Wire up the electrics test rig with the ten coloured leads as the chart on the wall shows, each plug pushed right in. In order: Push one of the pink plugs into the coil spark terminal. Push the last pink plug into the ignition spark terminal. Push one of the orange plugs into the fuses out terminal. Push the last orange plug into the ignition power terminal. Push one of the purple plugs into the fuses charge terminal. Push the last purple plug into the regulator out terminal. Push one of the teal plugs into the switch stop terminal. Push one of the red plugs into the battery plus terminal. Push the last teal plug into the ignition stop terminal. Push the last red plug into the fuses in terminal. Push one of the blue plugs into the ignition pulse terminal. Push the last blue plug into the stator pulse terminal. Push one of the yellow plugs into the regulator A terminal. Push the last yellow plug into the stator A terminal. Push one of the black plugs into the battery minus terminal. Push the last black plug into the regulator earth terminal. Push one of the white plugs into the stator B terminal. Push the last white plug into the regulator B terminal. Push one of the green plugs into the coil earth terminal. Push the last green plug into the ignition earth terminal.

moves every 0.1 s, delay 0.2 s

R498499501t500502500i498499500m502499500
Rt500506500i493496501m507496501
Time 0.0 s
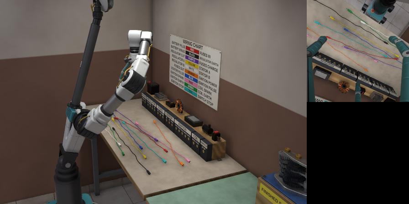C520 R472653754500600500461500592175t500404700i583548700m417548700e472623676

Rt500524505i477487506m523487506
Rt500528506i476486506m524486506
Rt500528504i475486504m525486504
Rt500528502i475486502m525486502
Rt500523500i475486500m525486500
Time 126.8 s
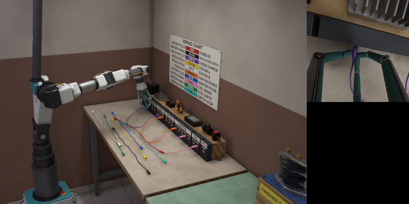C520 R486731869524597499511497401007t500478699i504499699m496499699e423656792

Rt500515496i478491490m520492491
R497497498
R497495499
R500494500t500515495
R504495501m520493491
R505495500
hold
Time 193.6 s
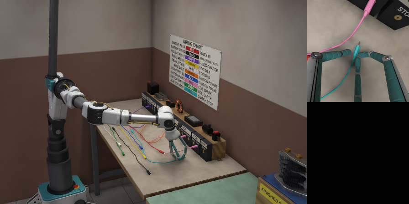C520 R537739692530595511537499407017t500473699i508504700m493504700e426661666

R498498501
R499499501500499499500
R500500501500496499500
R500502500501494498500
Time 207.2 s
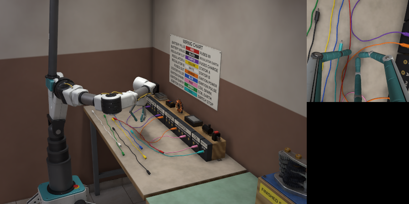C520 R475722789497594533599498515016t500474699i507504699m493504700e443654681

R447508568501475501500e532466560
R448508568502475501500e529459566
R449508567501475501500e525463572
R451508564501476501500e523485571
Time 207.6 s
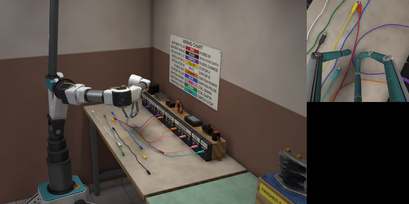C520 R458724811486594531591500542016t500474699i507504699m493504700e455651698

R457507554501479501500e518496561
R466505542501484501500
R479502526501490500500
hold
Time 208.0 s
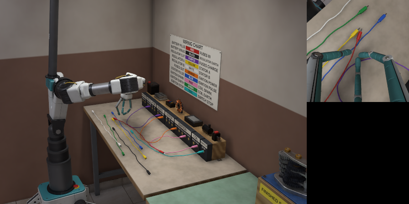C520 R443727831477594527577500564016t500474699i507504699m493504700e463641722

hold
hold
R498499500
hold
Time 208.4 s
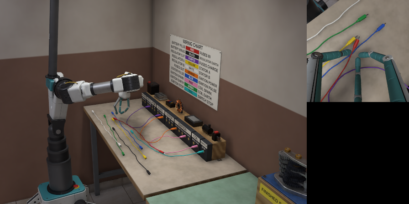C520 R439728835476593526573500569016t500474699i507504699m493504700e465641730

hold
hold
R500500500
hold
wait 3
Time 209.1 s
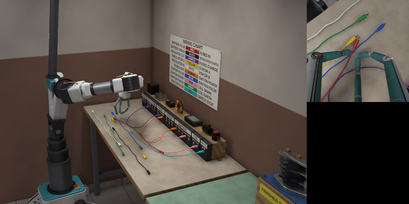C520 R439728835476593526573500569016t500474699i507504699m493504700e465641730

R495506504496499496500
R492514507492498492500
R488523511487496487500
R487528513486495485500
R489529510488496488500
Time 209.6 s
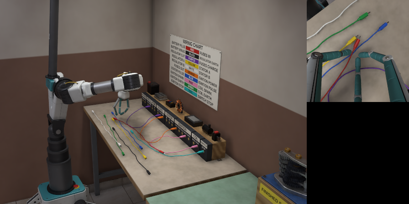C520 R438731836480596521572500570016t500474699i507504699m493504700e465640733

R491526507
R490518506e499501521
R487509507500500500500e500503512
R488503506504500503500e502507497
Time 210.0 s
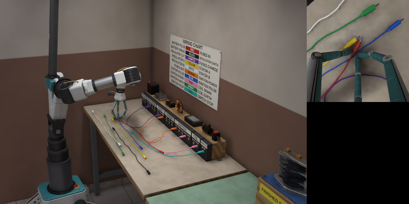C520 R436740838491599509569500572016t500474699i507504699m493504700e465636751

R492502502507500506500m498501500e505515481
R498502499509500509500m497501501
R500502498510500511500m496502502
R501503498510500511500t500498501m497501502
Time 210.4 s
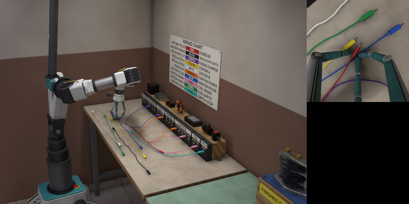C520 R433741840487598513569499572015t500474699i507504699m493504698e465637752

R501503498509500510500t500499501m498501502
R500503498507500507500m499501502
hold
Rm497501502
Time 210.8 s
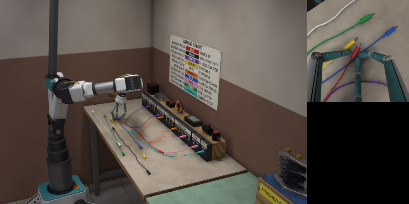C520 R433741840476594523569500572015t500474700i507504699m494504698e467645742

Rt500498500m494501503
Rt500497500m492501503
Rt500497500m490502503
hold
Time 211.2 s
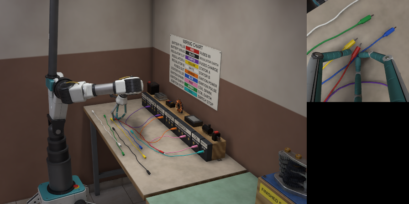C520 R433741840474593525569500572014t500473700i508504699m495503699e467647738

hold
Rt500503500m496502502
Rt500505500m495503503
Rt500506500m494503503
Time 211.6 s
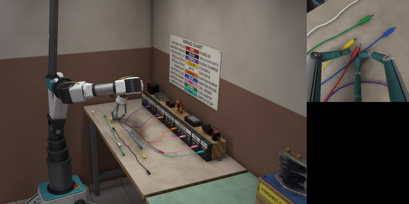C520 R433741840474593525569500572016t500471700i507504699m494503698e467647738

Rt500501500i499499500m499500501
Rt500505500i496498500m502498501
Rt500505500
Ri495498500m502498501
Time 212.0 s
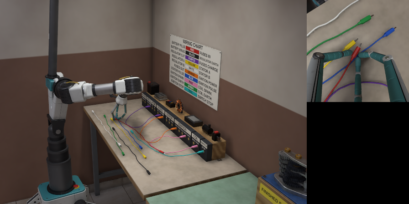C520 R433741840474593525569500572012t500476699i507504699m495503698e467647738

Rt500499500i494497500m503498501
Rt500499500i494497499m503497500
Ri493496499m500499500
Rt500510497i487494494m510494495
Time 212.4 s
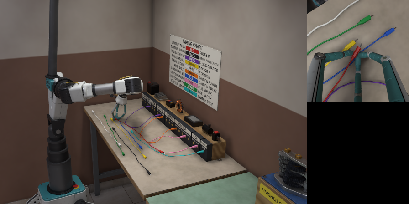C520 R433741840474593525569500572008t500478700i506502701m497502700e467647738

R499502500t500520494i475487487m521488489
R499494499t500528490i465481479m532482481
R499484499
R499481500
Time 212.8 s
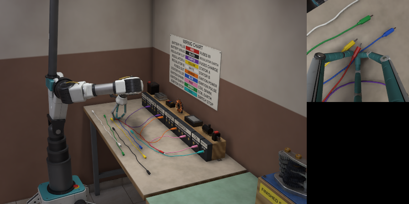C520 R433741840474593525569500572005t500481699i505502700m498501699e467647738

Rt500519494i472485485m525485487
Rt500516495i475487487m522487489
hold
Rm522487488
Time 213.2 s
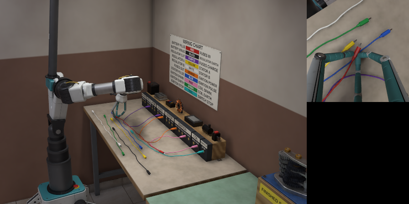C520 R433737840474593525569500572004t500482698i505502700m498502699e467645737

hold
R499495501500501500500
R501485503500506500500e498491496
R503477508500513500500e497484496
R506476514500523500500e495477502
